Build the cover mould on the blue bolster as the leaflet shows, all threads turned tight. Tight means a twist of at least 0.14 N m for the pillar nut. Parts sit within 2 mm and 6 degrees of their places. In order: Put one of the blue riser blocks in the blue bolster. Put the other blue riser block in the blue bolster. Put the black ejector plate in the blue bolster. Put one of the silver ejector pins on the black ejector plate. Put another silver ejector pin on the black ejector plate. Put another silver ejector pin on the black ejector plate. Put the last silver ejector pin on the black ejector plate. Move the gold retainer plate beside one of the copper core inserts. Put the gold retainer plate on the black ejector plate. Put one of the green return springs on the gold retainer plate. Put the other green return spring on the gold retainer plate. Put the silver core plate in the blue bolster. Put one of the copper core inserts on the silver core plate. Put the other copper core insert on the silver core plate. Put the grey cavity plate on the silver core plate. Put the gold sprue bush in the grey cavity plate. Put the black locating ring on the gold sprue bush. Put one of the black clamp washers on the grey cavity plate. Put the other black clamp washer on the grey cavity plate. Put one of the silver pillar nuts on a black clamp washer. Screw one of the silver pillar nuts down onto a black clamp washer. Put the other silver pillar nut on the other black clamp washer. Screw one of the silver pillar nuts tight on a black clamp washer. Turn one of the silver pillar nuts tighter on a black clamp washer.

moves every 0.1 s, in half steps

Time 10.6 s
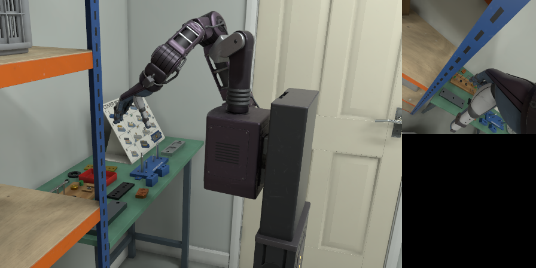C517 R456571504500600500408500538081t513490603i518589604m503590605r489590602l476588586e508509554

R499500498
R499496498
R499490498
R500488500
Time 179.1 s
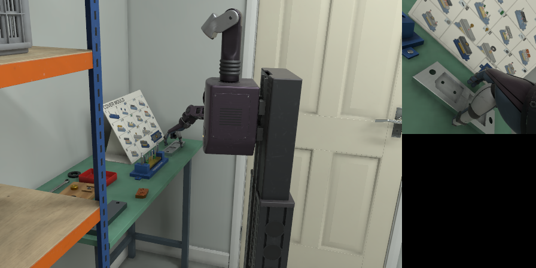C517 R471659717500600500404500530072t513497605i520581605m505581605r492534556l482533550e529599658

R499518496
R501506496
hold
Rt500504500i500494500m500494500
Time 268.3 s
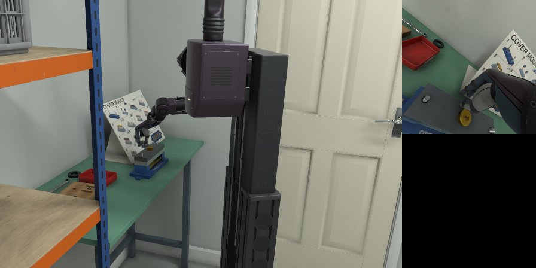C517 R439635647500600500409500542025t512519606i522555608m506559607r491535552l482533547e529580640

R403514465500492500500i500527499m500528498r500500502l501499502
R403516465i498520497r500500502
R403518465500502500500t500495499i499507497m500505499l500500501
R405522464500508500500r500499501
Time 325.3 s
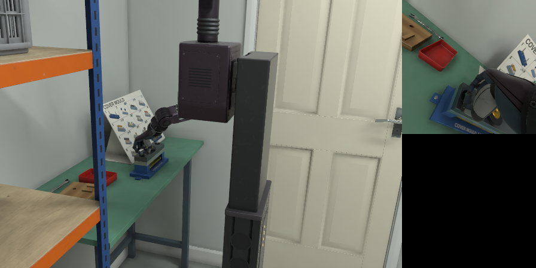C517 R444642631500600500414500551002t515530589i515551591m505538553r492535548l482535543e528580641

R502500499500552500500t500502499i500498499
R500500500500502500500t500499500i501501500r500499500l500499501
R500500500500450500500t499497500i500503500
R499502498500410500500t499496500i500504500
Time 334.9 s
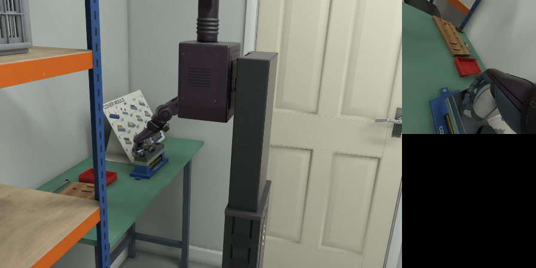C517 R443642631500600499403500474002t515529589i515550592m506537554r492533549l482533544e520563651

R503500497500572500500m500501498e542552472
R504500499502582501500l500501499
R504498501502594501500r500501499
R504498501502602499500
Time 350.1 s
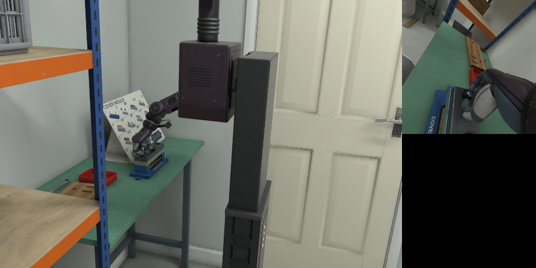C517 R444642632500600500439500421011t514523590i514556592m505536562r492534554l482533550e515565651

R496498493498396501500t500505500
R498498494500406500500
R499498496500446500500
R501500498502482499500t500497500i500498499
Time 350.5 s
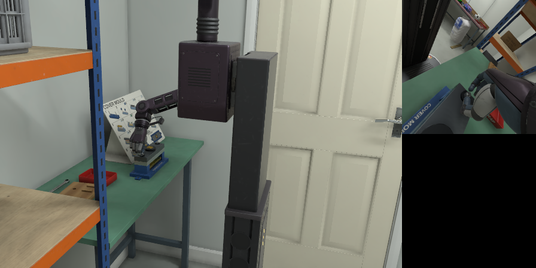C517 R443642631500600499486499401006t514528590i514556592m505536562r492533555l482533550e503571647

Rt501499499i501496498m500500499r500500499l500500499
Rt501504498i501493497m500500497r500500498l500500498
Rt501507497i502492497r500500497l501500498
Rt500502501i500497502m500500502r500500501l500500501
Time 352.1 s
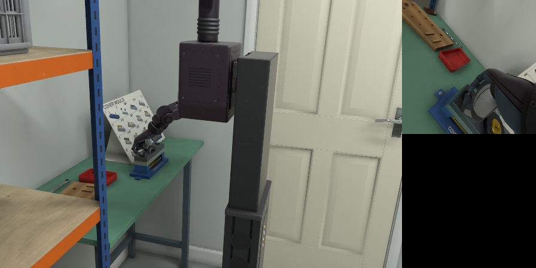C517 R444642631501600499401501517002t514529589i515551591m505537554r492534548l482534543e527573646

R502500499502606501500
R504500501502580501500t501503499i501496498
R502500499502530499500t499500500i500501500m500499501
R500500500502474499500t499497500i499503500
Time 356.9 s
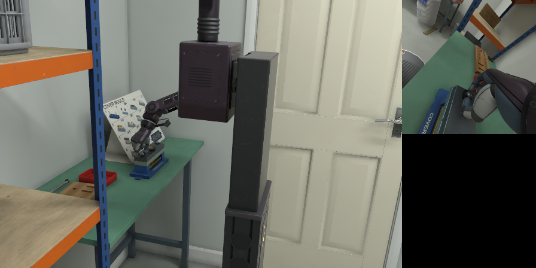C517 R444642631500600500457500410006t514526590i515554592m506536558r492534552l482533547e512569649

R496498495500408500500e431522484
R499498496500450500500r500500502
Rt500498500i500497499
Rt500501499i501494498m500500499r500500498l500500499
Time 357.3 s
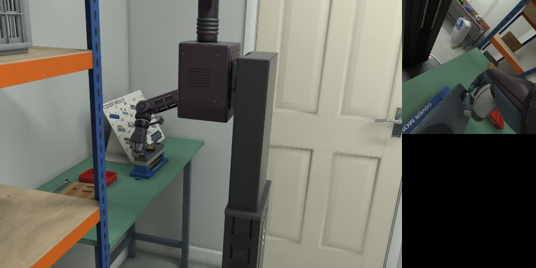C517 R443642631500600500488499401005t514528590i515554592m506536562r492534556l482533550e503572647

Rt501505497i502491496m500500497l500500498
Rt501507497i501492497r500500497
R500500500500514500500m500500497l501500498
R500502500500552500500i501493497m500500497r500500498l501500498
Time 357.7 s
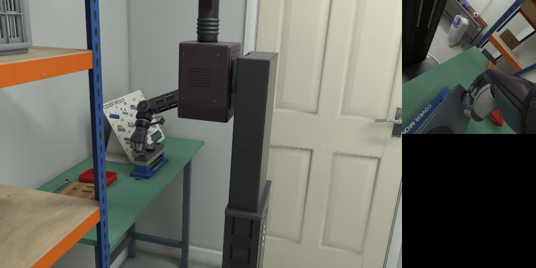C517 R443642631500600500478500402002t515529590i515550591m506536558r492534552l482533547e504571648

R502502501502582499500t500506497r500500498
R502502501502594499500m500500497r500500498l500500498
R502502501500592500500i501492496r500500498
R502502501500578500500
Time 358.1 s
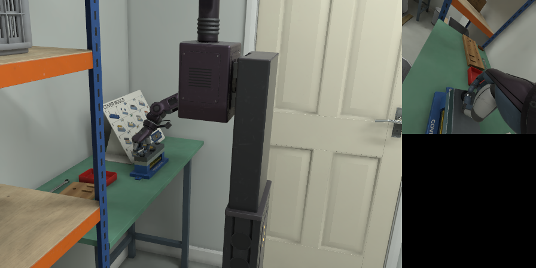C517 R443642631500600501428501431002t515529589i515551591m506536555r492534550l482533545e516566651

R502502501500568500500m500501498r500500498l500500498
R502502499500564500500e529498498
R503502497498564501500e541526484
R504502499498568501500
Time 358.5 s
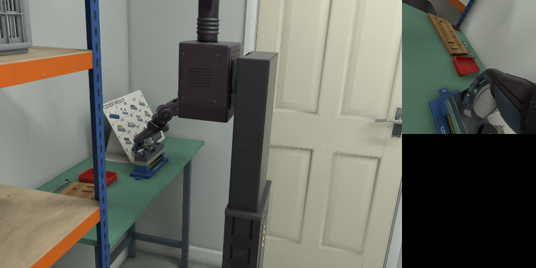C517 R444642631500600499402500480003t515529589i515551591m506537553r492534548l482533544e523566650

R502500501501552502500t501503499i501496498
R502500501502518501500t501500500i500499500
R502500499502494499500t500497500i500502500
R502502499500488500500i500503500
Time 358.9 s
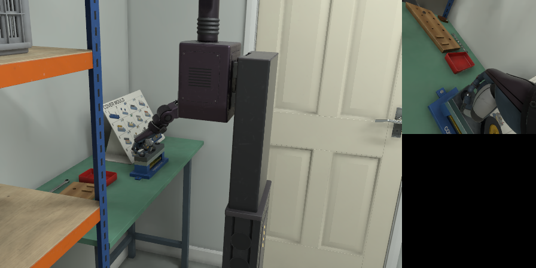C517 R444642631500600500400500492005t515528589i515552591m506537553r492534548l482533544e526570648

R500500500500486500500
R499500498500486500500t500498500
R499500498500486500500t500499500
R499500498500486500500m500500501r500500501l500500501
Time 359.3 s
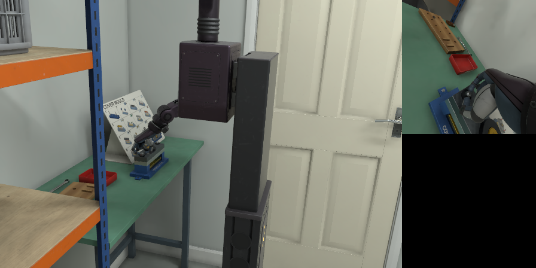C517 R444642632500600500402500481007t515526589i515554591m506537553r492534548l482533544e524567649

R499498498500490500500m500500502
R499498498500496500500t500499501m500499504r500500503l500500501
Rr500500502l500500501
Rm500500504r500500503l501499502
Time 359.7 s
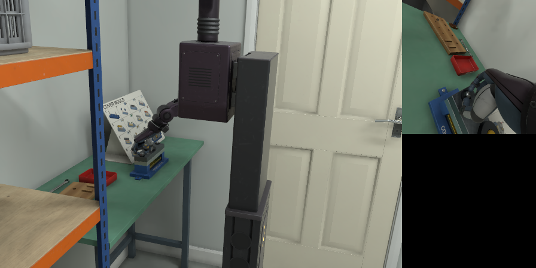C517 R444642632500600500402500478008t515525590i515554591m506536557r492533551l482533545e523566650

Rm500500504r500500503l501499502
R501492498m500500504l500499502
R501476498t500499500r500500502
R492474486t499496500i499504500l500500501
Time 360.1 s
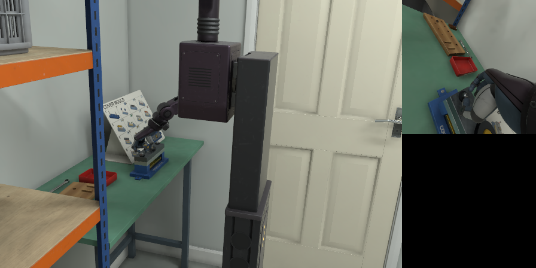C517 R444640632500600500402500478008t515525590i515554591m506536561r492533554l482532547e524564650

R480484464r500500501l500500501
R465496443m500500501r500500501
R454506426500502500500l500500501
R449510415
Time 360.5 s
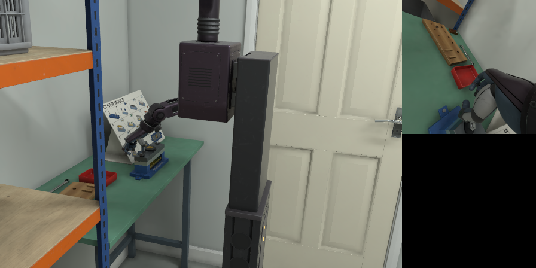C517 R436639618500600500402500479014t514521590i514558591m506536562r492533555l482532549e520573647

R448510413500502500500
R448510411500502500500l500501501
R448512413502502499500
R448512411502502499500
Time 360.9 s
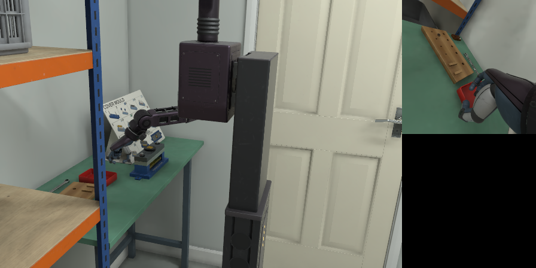C517 R426641602500600500402500480014t514521590i514558591m506536562r492533555l482533550e508589635

R448510413501504502500
R448510413
R448512413500502500500
R448512413
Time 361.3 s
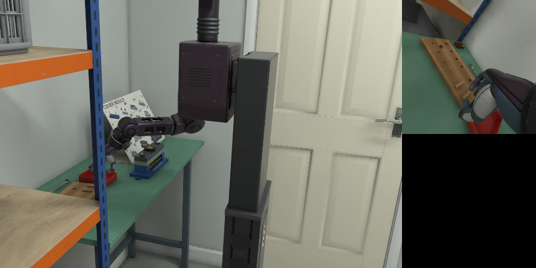C517 R414644583500600500402500482014t514521590i514558591m506536562r492533555l482533550e495599620

R448510413500502500500
R451510414
R450512412501502502500
R448510413
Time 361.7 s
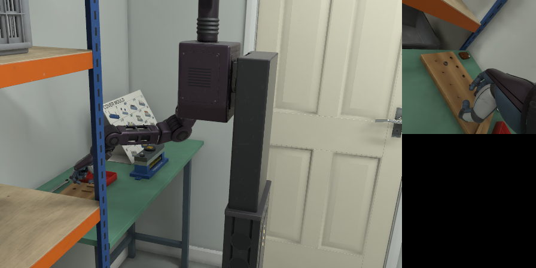C517 R401647561500600500401500484014t514521590i514558591m506536562r492533555l482533550e483603604

R448510411500502500500
R451510416500502500500
R455508421501502502500e449480431
R463508436501502502500e453474453
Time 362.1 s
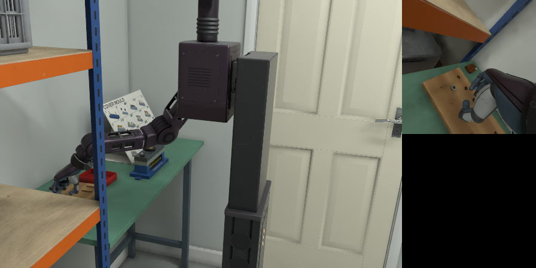C517 R392649546500600500401500485014t514521590i514558591m506536562r492533555l482533550e471600586

R474506453e461476472
R484502473e475482484
Re490492494
hold
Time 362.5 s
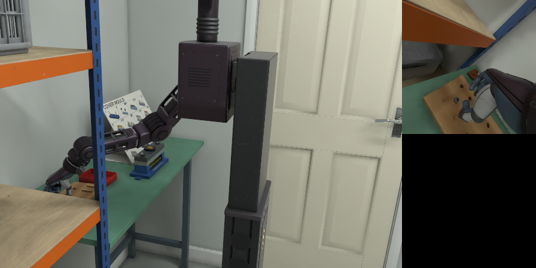C517 R387649539500600500401500486014t514521590i514558591m506536562r492533555l482533550e465596582

hold
hold
R501518498e496496501
R501536496e489492499
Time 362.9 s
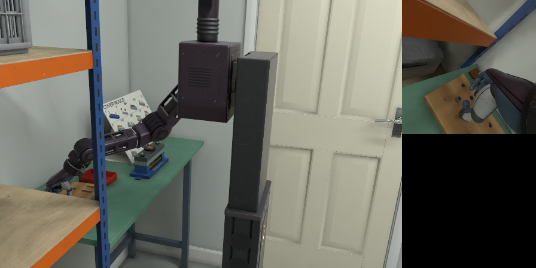C517 R388651539500600500401500486014t514521590i514558591m506536562r492533555l482533550e464596582

R501538498500498500500e487490497
R501534498e489490497
R501528498e490492494
R500524500e494494493
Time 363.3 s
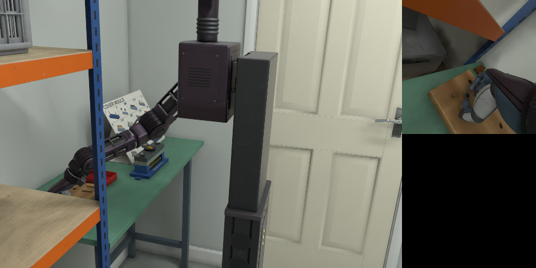C517 R387659539500600500401500485014t514521590i514558591m506536562r492533555l482533550e462594581

R500514500
hold
Ri500500501
Rt501504501i501496501
hold
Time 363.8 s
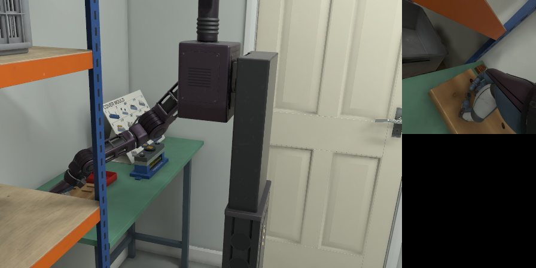C517 R387660539500600500401500485011t514523591i515556591m506536562r492533555l482533550e462594581

R502502499t500504500i500495500
Ri500495500
Rt500502500i500495501
Rt500502500i500496501
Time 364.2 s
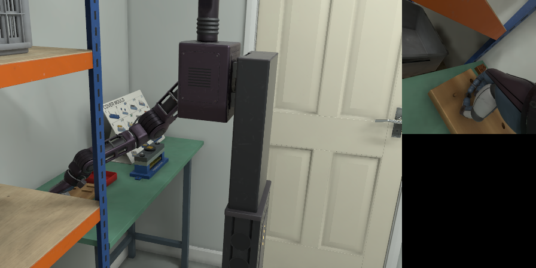C517 R387660539500600500401500485005t514526591i515550591m506536562r492533555l482533550e462594581

Rt500497500i500496500
Rt500500499i500499499
Rt500502499i500499499m500500498r500501498l500500498
R502500499m500500497r500500498
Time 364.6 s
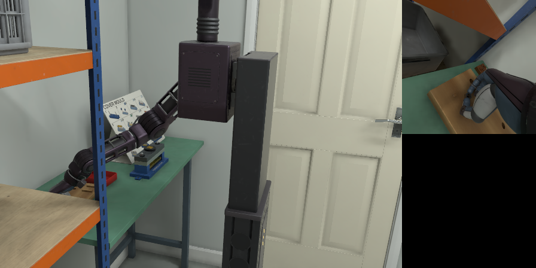C517 R387660539500600500401500485004t514526590i515549591m506536561r492534554l482533549e462594581

Rt500503499i500498500r500500497l501500498e495496505
R499496498m500500497l501501498
Rt501503499
Ri501497499m500500498r499501498e493494506
